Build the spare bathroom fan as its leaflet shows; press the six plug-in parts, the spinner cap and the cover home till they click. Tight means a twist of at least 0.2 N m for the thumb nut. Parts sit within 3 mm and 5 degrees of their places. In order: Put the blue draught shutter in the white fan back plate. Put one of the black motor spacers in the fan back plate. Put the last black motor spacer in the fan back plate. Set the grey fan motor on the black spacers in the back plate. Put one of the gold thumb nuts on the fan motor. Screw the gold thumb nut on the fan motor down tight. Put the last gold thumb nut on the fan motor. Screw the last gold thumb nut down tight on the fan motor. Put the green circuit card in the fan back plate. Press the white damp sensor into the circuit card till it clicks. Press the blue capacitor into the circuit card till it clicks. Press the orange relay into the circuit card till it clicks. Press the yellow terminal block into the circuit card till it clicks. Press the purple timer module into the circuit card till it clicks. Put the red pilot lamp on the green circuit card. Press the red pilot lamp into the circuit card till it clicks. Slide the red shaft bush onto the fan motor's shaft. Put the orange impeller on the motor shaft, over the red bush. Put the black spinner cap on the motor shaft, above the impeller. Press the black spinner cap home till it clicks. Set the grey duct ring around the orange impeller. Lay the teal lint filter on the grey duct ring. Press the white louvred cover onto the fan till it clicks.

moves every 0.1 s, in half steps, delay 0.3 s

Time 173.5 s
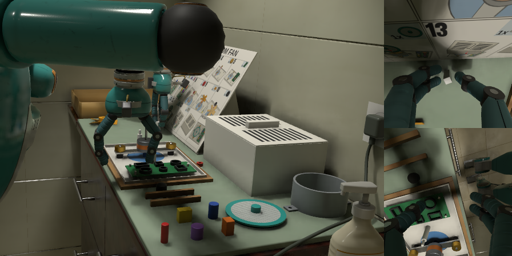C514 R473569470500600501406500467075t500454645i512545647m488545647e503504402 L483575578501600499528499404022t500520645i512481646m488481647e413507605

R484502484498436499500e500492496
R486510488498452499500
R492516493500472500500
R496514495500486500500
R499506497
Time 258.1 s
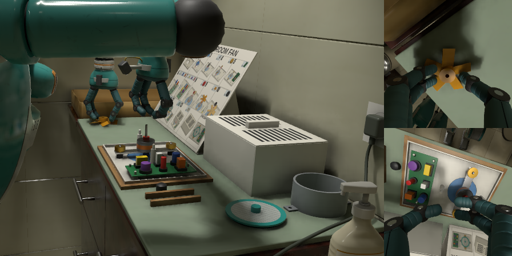C514 R484556497500600501422500563018t500482629i512517630m488517631e505502427 L438577591500600499597499477037t500528646i512474646m488474647e370492609

R520516438500434500500
R518516437500434500500
R518516437498434499500e490498434
R517516438498434499500e487496435
R519516439500434500500e483498433
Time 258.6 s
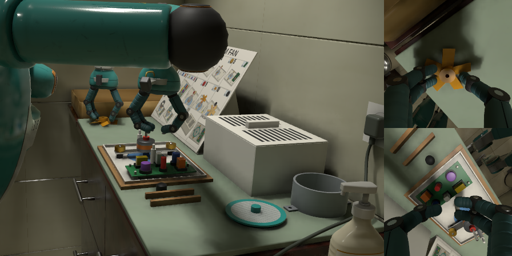C514 R489560482500600500401500513018t500482629i512517630m488517631e504505408 L438577591500600499597499477037t500528646i512474646m488474647e370492609

R519518439500436500500e481500436
R517516443498440499500
R512512456498452499500
R508506470500468500500
R506502485500484500500
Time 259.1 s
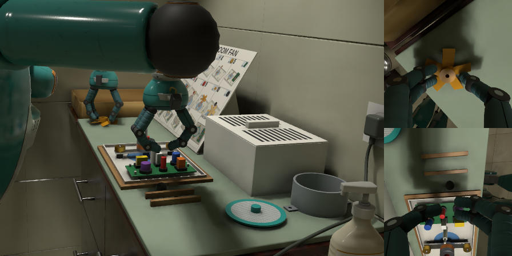C514 R494564465501600500411500455018t500482629i512517630m488517631e500504391 L438577591500600499597500477037t500528646i512474646m488474647e370492609

R503502495500494500500
hold
hold
Lt500495500i500503501m500504500
Lt500494500i500504501m500505500
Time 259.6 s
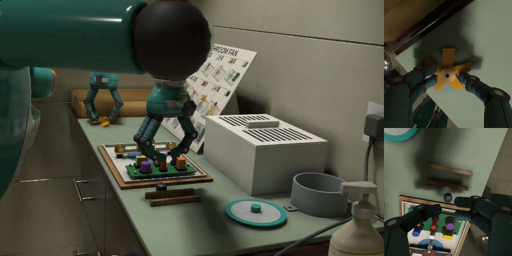C514 R495565461501600500419500442018t500482629i512517630m488517631e498504387 L438577591500600499597500477037t500528646i512474646m488474647e370492609

Li500504500m500505500
Lt500494500i500506500m500505500
Lt500494500i500506500m500505500
Lt500494500m500505500
Lt500499500i500506500m500505500
Lt500497499i500502499m500502499
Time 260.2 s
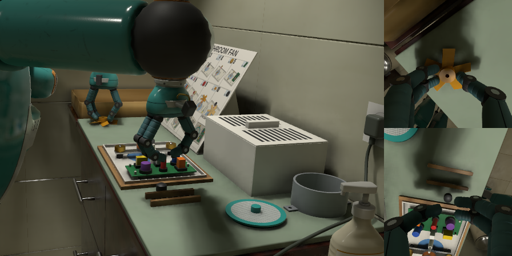C514 R495565461501600500419500442018t500482629i512517630m488517631e498504387 L438577591500600499597500477024t500520646i512479647m488480647e370492609

Lt500494497i500504498m500504498
Lt500489496i500506497m500506497
hold
L500498500i500507498m500507498
L500494500
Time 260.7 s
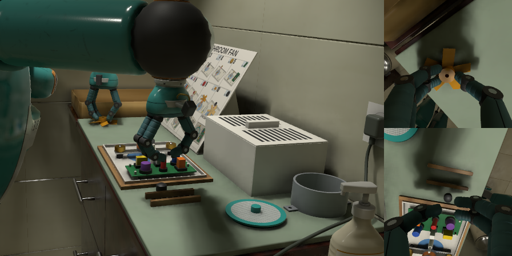C514 R495565461501600500418500442018t500482629i512517630m488517631e498504387 L438577591500600499597500477019t500518645i512482647m488482646e370492609

L503476495
L509460484
L524458458
L538464430
L547470414500500500500
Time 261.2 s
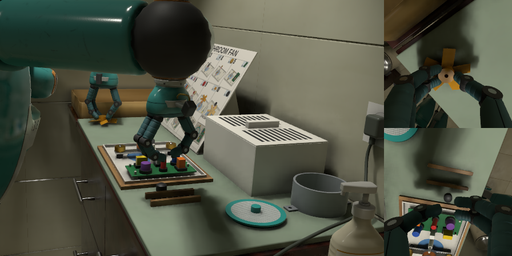C514 R495565461501600500419500442018t500482629i512517630m488517631e498504387 L438572590500600499597499477018t500517645i512482647m488482646e370490609

R500500500 L549474411
L549476411e591536502
L549476411e598530494
L549476411e603526485
L547476410
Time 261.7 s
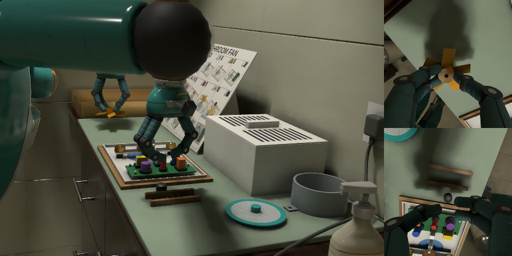C514 R495565461501600500418500442018t500482629i512517630m488517631e498504387 L449565571500600499597499477018t500517645i512482647m488482646e388499611

L547474410
L547476410
L546476411
L549476411
L549474411
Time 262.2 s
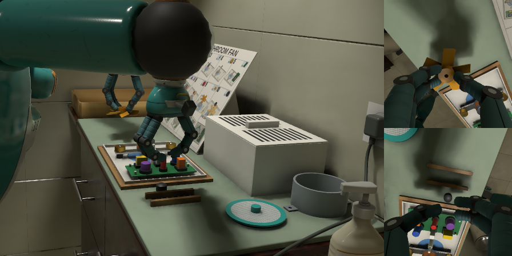C514 R495565461501600500418500442018t500482629i512517630m488517631e498504387 L463558544500600499597500477018t500517645i512482647m488482646e416505603

L546476411
L545478413e574486432
L543486421
L528506447
L512524475
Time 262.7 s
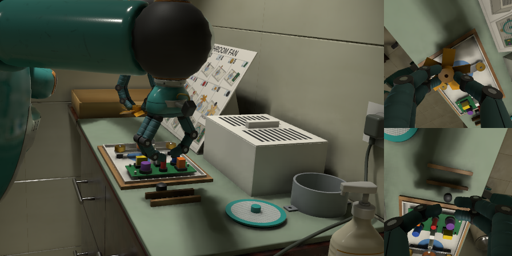C514 R495565461501600500418500442018t500482629i512517630m488517631e498504387 L475551521500600500597500477018t500517645i512482647m488482646e440504586

L504520493
hold
hold
hold
L500502500
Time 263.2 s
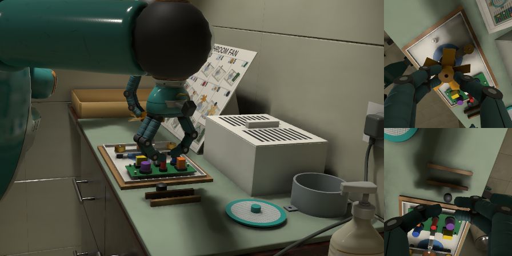C514 R495565461501600500419500442018t500482629i512517630m488517631e498504387 L479554513500600499597500477018t500517645i512482647m488482646e446505580

L500504500
L500506500
L500508500
L500508500
L500510500
L500510500
